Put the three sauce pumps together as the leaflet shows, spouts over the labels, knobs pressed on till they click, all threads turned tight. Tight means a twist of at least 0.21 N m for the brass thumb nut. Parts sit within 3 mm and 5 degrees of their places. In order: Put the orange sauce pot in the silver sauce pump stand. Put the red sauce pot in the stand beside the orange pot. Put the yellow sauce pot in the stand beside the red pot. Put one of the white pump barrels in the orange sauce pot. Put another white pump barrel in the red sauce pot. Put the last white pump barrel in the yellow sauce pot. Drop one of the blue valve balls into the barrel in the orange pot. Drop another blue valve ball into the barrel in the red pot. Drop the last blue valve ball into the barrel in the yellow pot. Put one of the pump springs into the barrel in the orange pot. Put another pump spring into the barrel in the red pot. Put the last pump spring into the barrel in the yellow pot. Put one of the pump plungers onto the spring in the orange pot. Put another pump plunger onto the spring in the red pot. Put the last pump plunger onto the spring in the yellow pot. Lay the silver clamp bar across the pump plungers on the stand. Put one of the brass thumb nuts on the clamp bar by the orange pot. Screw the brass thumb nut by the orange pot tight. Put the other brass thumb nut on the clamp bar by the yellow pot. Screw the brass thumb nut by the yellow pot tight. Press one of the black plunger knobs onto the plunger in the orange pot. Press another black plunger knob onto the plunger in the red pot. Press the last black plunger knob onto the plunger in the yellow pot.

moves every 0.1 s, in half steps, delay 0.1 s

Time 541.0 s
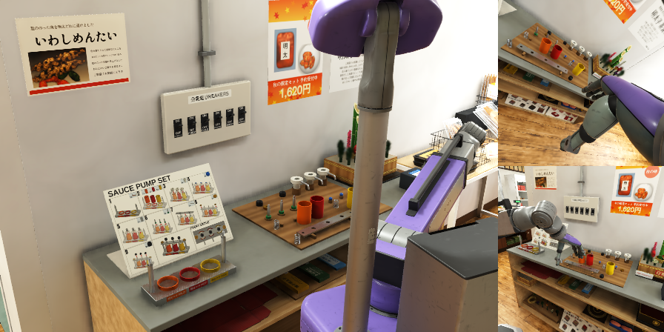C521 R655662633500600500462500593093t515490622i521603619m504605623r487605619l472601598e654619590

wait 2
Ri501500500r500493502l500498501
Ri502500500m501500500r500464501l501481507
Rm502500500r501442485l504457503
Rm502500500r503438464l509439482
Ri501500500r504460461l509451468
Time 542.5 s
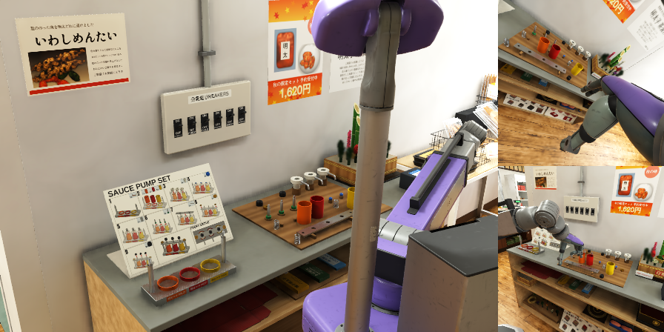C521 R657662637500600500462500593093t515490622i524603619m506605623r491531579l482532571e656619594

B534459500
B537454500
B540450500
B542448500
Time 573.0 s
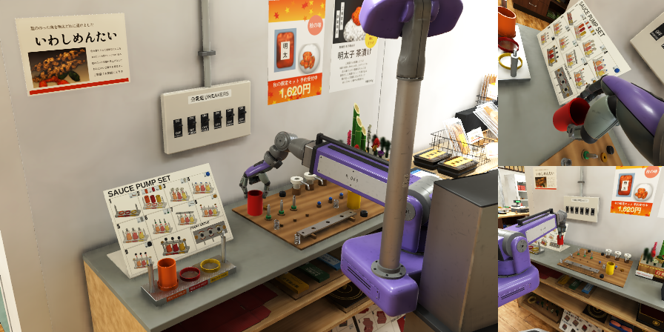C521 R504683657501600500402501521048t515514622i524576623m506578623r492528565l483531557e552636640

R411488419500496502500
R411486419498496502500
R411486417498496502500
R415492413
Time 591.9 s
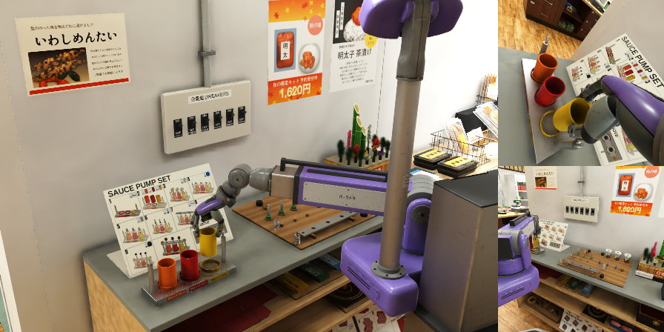C521 R467696608500600500401500516048t513514622i524577623m507578623r492529564l483531556e519645601

R506534496
R504518500
hold
hold
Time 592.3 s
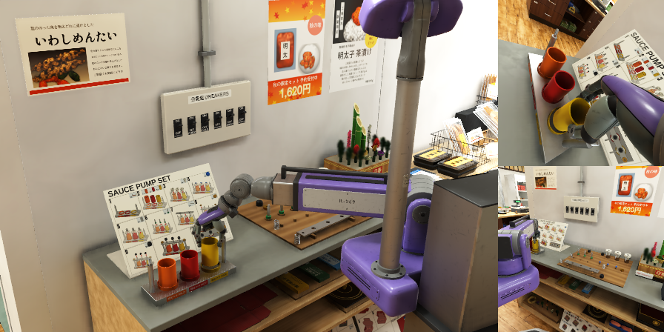C521 R468702606500600500401500515048t514515622i524577623m507578623r492529564l483531556e521651599

hold
Rt504528492
hold
R502496502
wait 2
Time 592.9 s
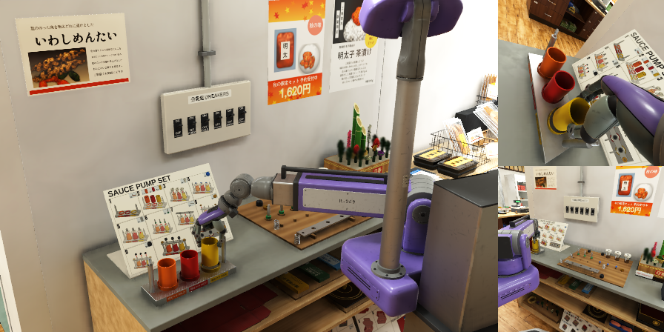C521 R468702606500600500401500515048t515515622i524577623m507578623r492529564l483531556e521651599

R502498500
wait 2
R502502500
R504506498
R504510498
R502510500
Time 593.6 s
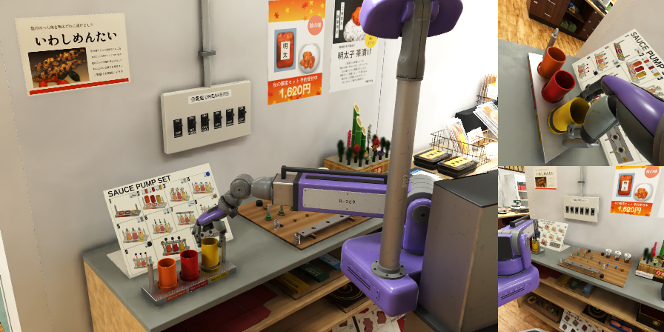C521 R468702606500600500401500515048t516515622i524577623m507578623r492529564l483531556e521651599

R502508500
R502508500
R502508500
R502508500
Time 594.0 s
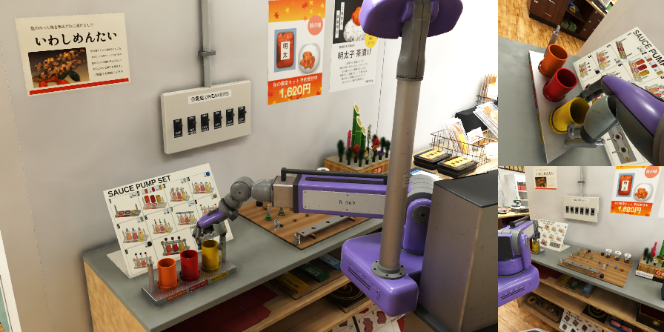C521 R468704606501600500401500515048t516515622i524577623m507578623r492529564l483531556e521653599

R502508500
R502508500
hold
R502498500
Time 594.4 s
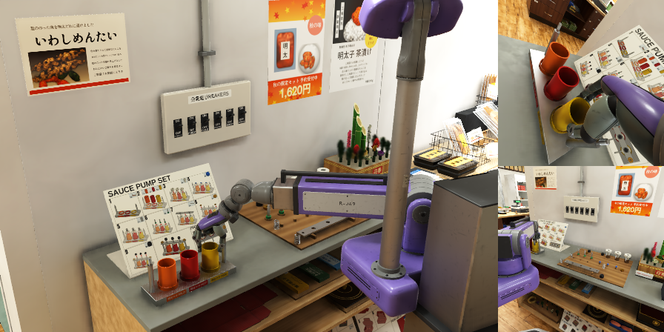C521 R468706606500600500401500515048t516515622i524577623m507578623r492529564l483531556e521654599

hold
R502498502
hold
hold
hold
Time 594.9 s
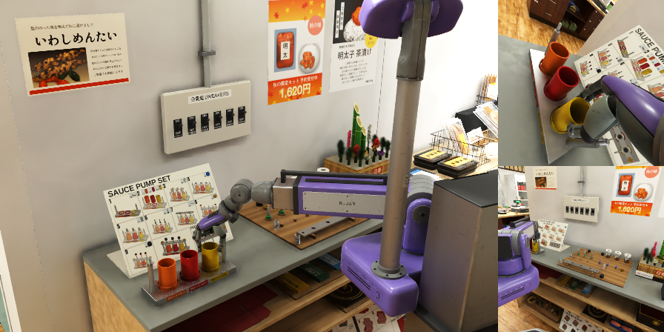C521 R468706606501600500401501515048t516515622i524577623m507578623r492529564l483531556e521654599

R502500500t501521495i498488498m500487497
Rt500507499i499496500m500496499r500500499
Rt500499500i500501500m500501500r500499500l501500500
R502498502r499500500l500500499
R502494502t500499500r500500499l499500500
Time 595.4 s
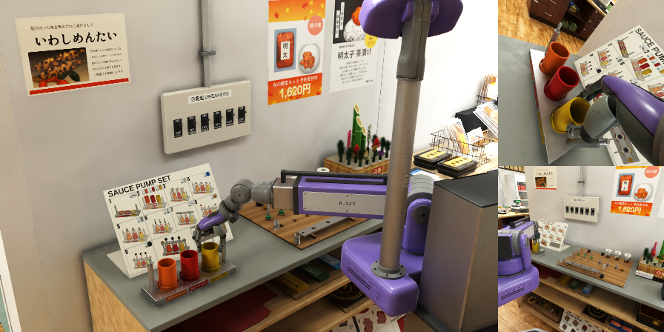C521 R468706606501600500401500515050t516514622i524579623m507579623r492529565l483531556e521654599

R502486500t500499500i500501500m500501500r500501500l500500501
R502470500t500497500i500503500m500503500l500500501
R502458500t500494500i500507500m500507500r500500503l501500504
R502468500t499493499i499509499m500508499r500499505l500500505
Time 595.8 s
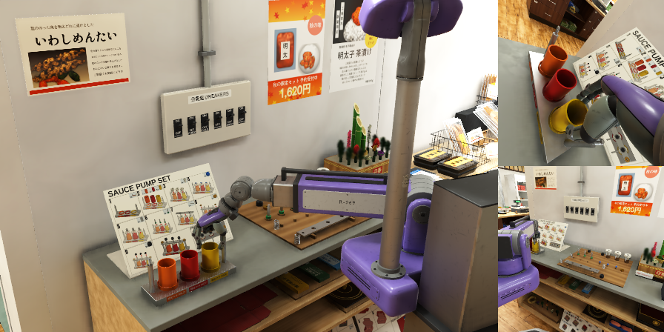C521 R468702606500600500401500515055t516511622i524581623m507582623r492529565l483531557e521652599

R502484500r499502510l500501510
Rt499498500i500504500r499502508l500500506
hold
Rt500501500r500501503l500500504
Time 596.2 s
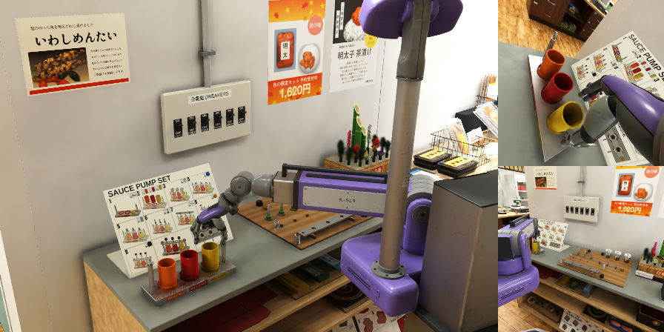C521 R469700606500600500401500515069t515505622i524590623m507589623r491530575l483531565e521649599

R504488504t500500499m500501500r500501503l500501505
R508468508t500500499l500501503
R517448525t500499500l500501502
R531436548500502500500l500501502
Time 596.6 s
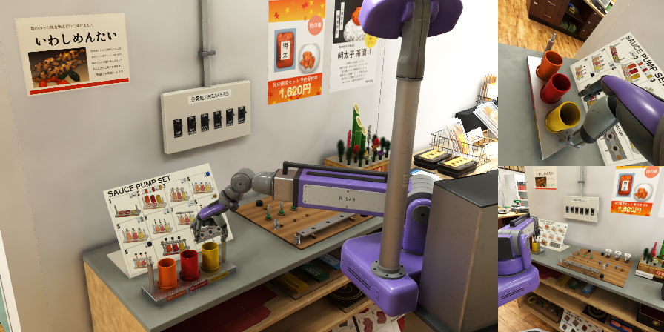C521 R469696607500600500401500515069t515505621i524590623m507590623r491531578l482532569e521647600

R546440571498504500500
R557448586500504500500
R561460594500504500500
R560472598500504500500
